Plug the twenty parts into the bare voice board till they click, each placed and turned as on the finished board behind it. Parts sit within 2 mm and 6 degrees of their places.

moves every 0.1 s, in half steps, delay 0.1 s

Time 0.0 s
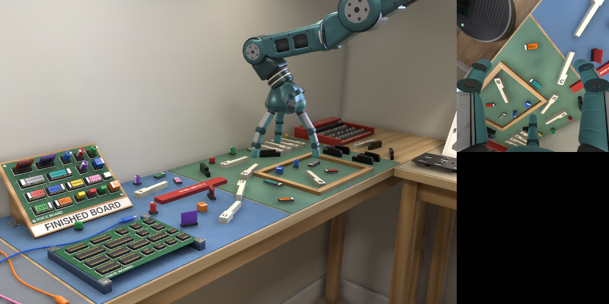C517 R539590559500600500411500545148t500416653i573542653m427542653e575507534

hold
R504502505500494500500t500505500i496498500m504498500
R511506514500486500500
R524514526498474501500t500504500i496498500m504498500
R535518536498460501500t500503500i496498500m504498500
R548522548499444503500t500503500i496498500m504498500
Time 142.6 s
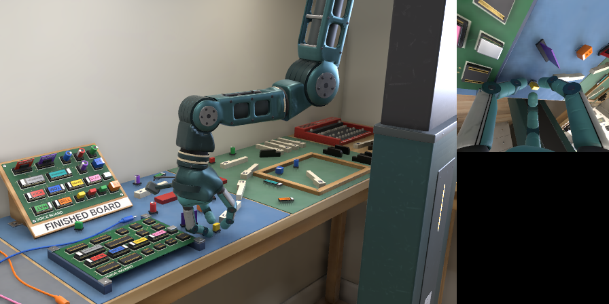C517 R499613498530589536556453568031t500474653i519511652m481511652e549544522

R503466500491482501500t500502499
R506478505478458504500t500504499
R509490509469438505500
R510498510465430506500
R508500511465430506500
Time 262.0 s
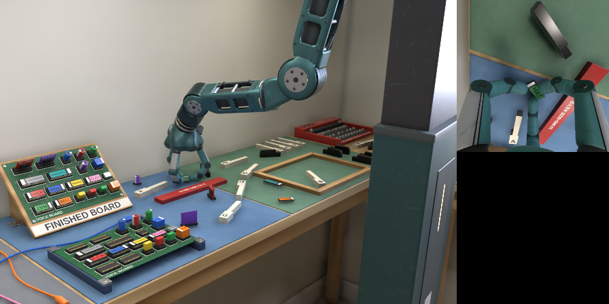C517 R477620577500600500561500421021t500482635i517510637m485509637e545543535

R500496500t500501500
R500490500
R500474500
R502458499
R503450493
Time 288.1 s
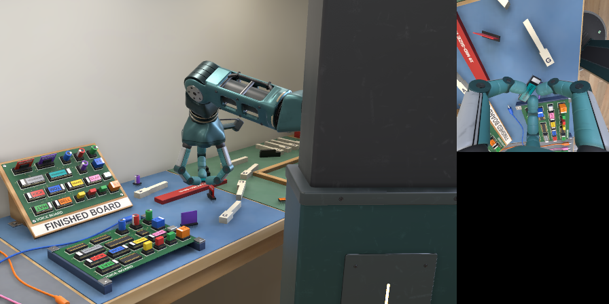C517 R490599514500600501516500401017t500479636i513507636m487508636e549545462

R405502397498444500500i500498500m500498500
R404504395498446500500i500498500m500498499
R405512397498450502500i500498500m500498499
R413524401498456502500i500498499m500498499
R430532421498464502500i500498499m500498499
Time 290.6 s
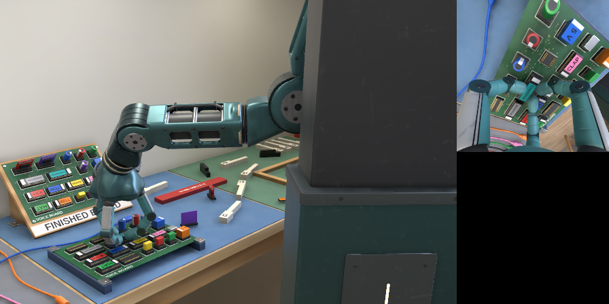C517 R456614475503600501575498434017t500479636i513507636m487508636e532542460

Ri500498499m500498500
R500502500i500498499m500498499
Ri500498499m500498499
Ri500498499m500498499
Ri500498500m500498500
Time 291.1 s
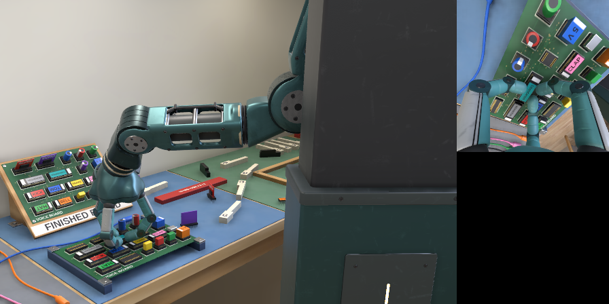C517 R456614475503600501575499434017t500479636i513507636m487508636e532542460

Rt500502499i500499500m500499500
Rt500500501
Rt500499500i501501500m499501500
Rt500498500i502501500m498501500
Rt500497500i503502500m497502500
Rt500497500i503502500m497502500
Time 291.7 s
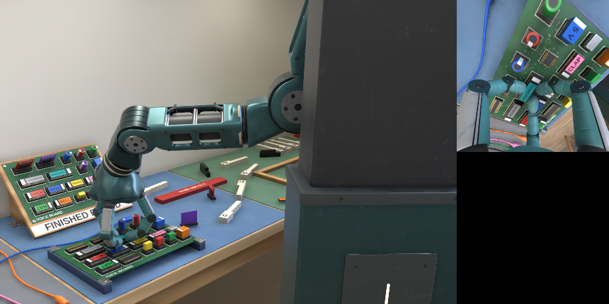C517 R456615475503600501575498434020t500478636i514508636m486508636e532542460

Rt500497500i503502500m496502500
hold
Rt500501500m497502501
Rt500501500
R500496500
R500490500
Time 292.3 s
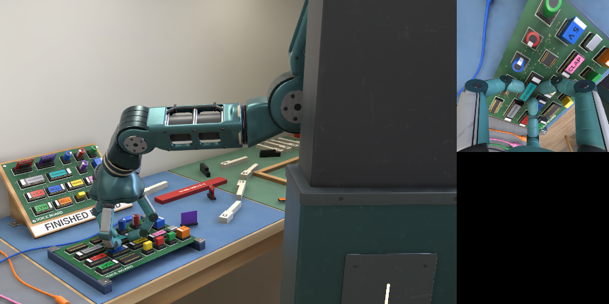C517 R456614475503600501575498434027t500476636i517510636m482510636e532542460

R500488500i502501500m498501500
Rt500501500i503502500
hold
hold
hold
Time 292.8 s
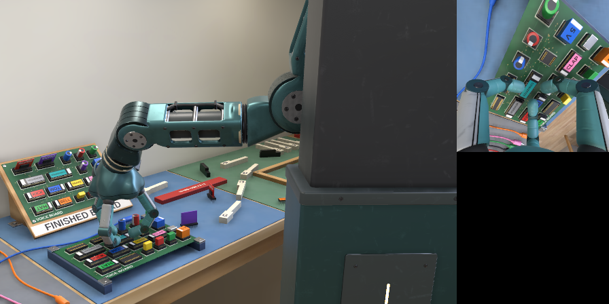C517 R456613475503600501575498434031t500476636i520512636m480512636e532543460

Rt500506500i496498500m504498500
R498500502
R498500502500500502500t500505500m504498500
R498500502t500503500i496498500m504498500
R498500502498500504500t500503500i496498500m504498500
R498500504t500503500i496498500m504498500
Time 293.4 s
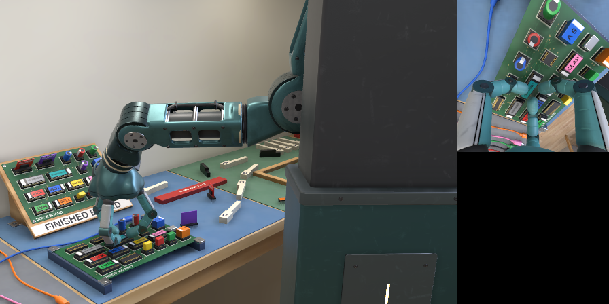C517 R455613476502600501575499434018t500483637i515509636m485509636e532543461

R498502504t500504500i496498500m504498500
R498502504500500502500t500504500i496498500m504498500
R498502502t500504500i496498500m504498500
R500506500t500504500i496498500m504498500
R502512498t500505500i496498500m504498500
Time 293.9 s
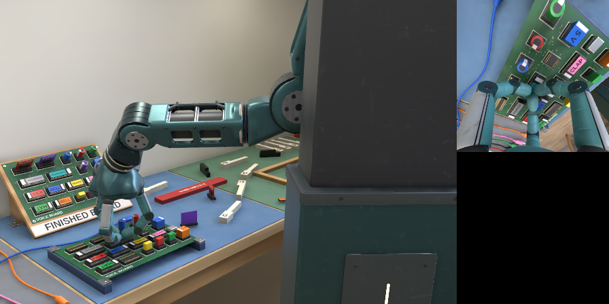C517 R455613476500600500575500434006t500489637i510506636m490506636e533543461

R506520498t500504500i496498500m504498500
R508528497t500504500i496498500m504498500
R512536497t500499500i500500501m501500500
R512538495t500503498i495497497m505497497
R512536497t500506496i491495494m510494494
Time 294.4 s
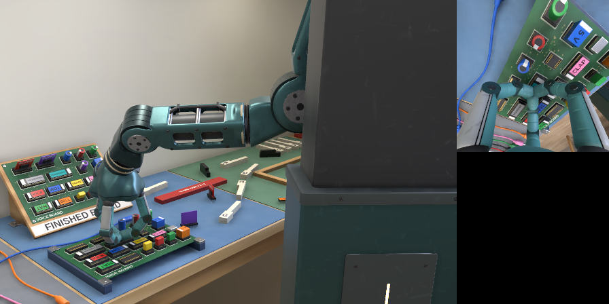C517 R454614476498600500575502434000t500492635i507504635m493504635e532542461

R508516499t500509495i489493492m512493492
R504498500
R504494502
hold
hold
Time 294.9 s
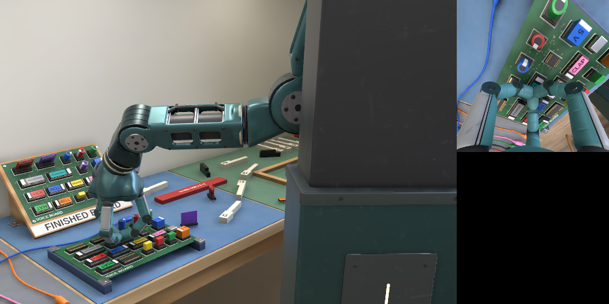C517 R455614476500600500575500434000t500493635i506504635m494504635e533543461

hold
hold
hold
hold
R500496500t500507495i490494492m510494492 B500500500
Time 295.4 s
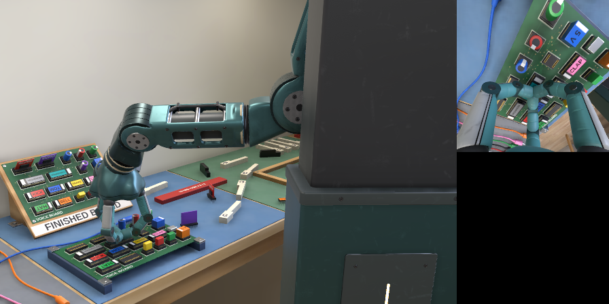C517 R455614476500600500575500434000t500493635i506504635m494504635e533543461

R502488500t500498499i499499497m501499497
R502474500t500484502i513508501m487508501
R504464502500502500500t500476502i521512502m479512502
R515456513500514502500t500480502m481511502
R534456527500528504500m489506501
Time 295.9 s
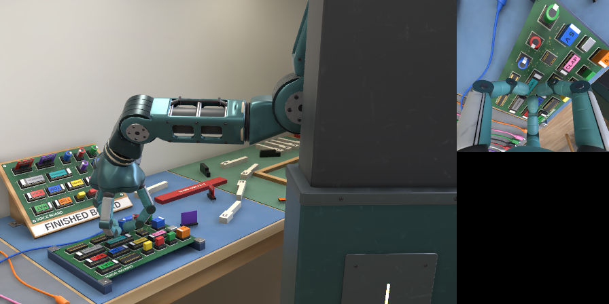C517 R455608477500600500574500433032t500474637i520512636m480512636e535543461

R563462547501546508500t500497499
R584470562501562510500
R593482569501572510500
R593492569501578508500
R591498567500582506500
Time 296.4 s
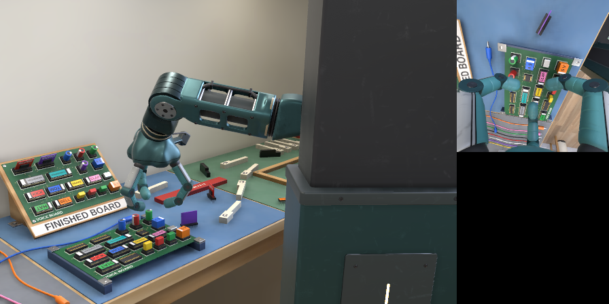C517 R474600490492600502534505406046t500468636i527516637m473516637e550545460

R587500567500582506500
R585500565500584504500
R583502564498584504500
R583502564498586504500
R583502564496586502500
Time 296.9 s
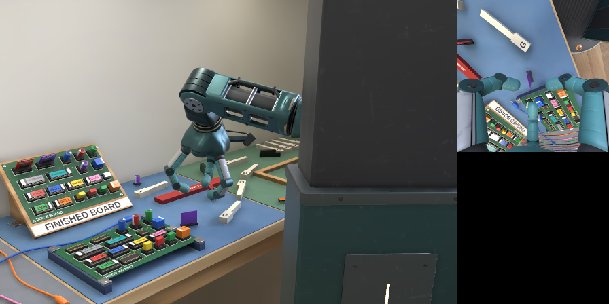C517 R496600507490599507461502408047t500468636i527516637m473516637e554545458

R581502564496584500500
R581502564494584500500
R583504566494584500500
R585510569494584498500
R589516571492582497500
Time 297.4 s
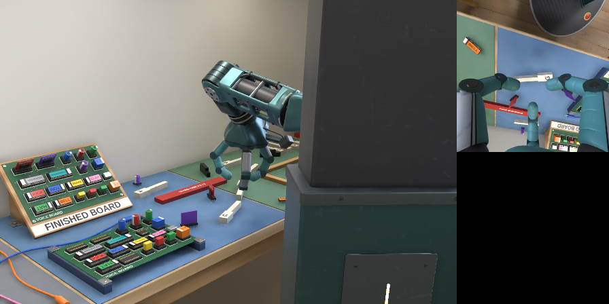C517 R517600524494599508409498459047t500468636i527516637m473516637e548545464

R589524571490578497500
R585534569490572497500
R578542562492564497500
R557544544492548497500
R534542527494530498500
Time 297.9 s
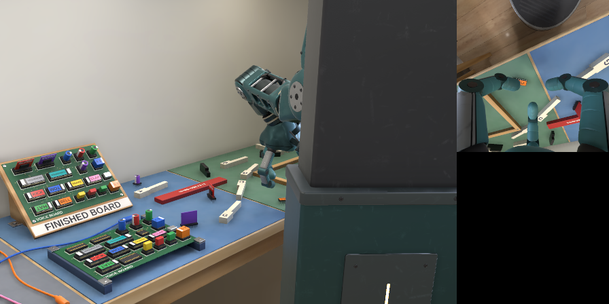C517 R539608540499600502402498522047t500468636i527516637m473516637e544541483

R515538511498516498500
R506532502
R500520500
R498508500500500500500
hold
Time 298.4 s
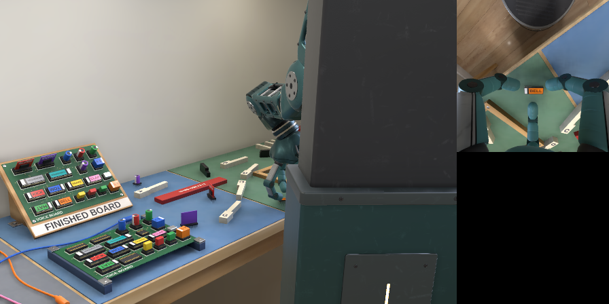C517 R542616542500600500405500532047t500468636i527516637m473516637e543540487

hold
hold
R500508502t500504500i495497500m505497500
R498514502t500510500i490494500m510494500
R498516502t500511501i489494500m511494500
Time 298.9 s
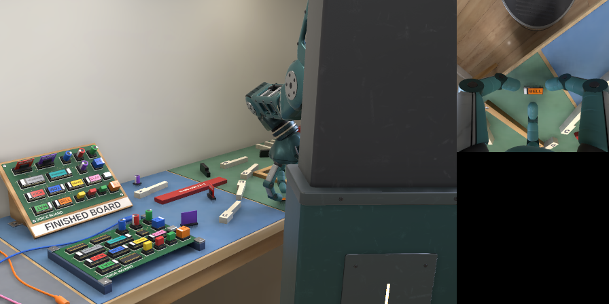C517 R542617543500600500405500532041t500471636i525514637m475514637e543539488

R498514500t500511501i491495500m509495500
R500510500t500507500
Rt500501500i497498500m501500500
Rt500497499i498499499m503498498
Rt500498498i497498497m505497496
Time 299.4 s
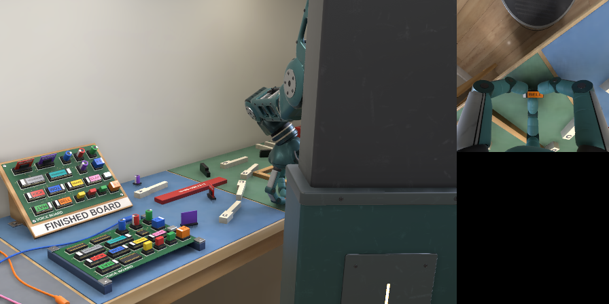C517 R541619543500600500405500532020t500482637i515509637m484509637e543539489

Rm505497497
hold
hold
R500496500
R500490500
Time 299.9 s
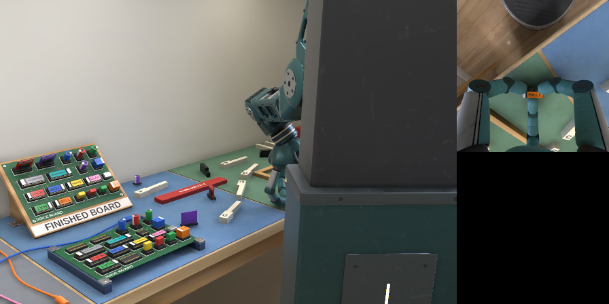C517 R541620543500600500405500532021t500480635i516509636m484509637e543539489

R500472500i497498499m504498498
R500456498504502500500
R495450490520508503500
R486448479539514509500
R473448462557524518500
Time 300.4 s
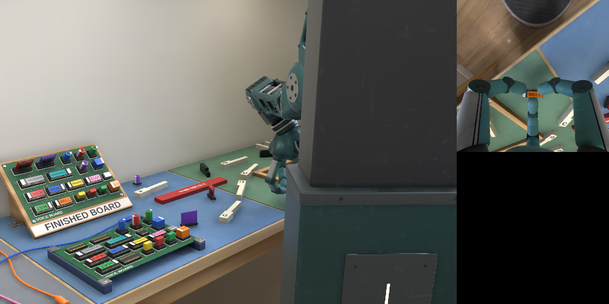C517 R541612543499600506406497534021t500480635i515509636m484509637e544541483

R460446449564532527500
R447448436553540540500
R435450427534544551500
R427462424510550557500
R424478422486552559500
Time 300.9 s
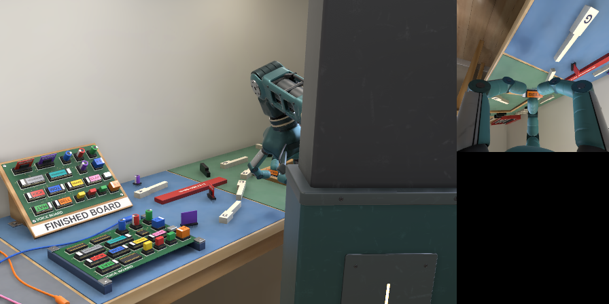C517 R527597528482583552430451553021t500480635i515509636m484509637e558544448

R423492424469552560500
R424502422462552557500
R425510424456554553500
R425516426450556546500
R429518428447556538500
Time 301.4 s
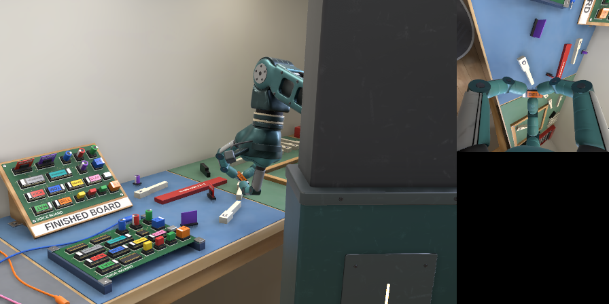C517 R508596508465584542490452587021t500480635i515509636m484509637e562543444

R429514430446554530500
R427506430444558522500
R423498428443562514500
R421500424444564504500
R420504422446566496500
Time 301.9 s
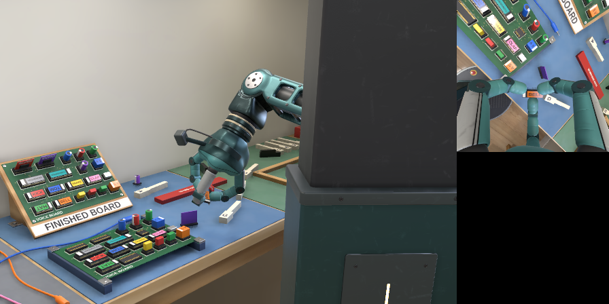C517 R489598490464591520545498589021t500480635i515509636m484509637e564543448

R416510419453568486500
R414516417461568479500
R412524417472564472500
R416532421480558470500
R435536437488544475500
